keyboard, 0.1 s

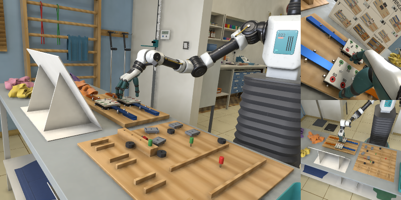R -92 251 1082, 0 100 -1, -78 -1 -63, 89, tips 15 -5 124, 24 98 126, 6 99 125, -10 40 65, -21 39 59. Base. Camera 315, 2 24 97, 100 -7 0

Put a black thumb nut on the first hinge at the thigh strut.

> r1 w1
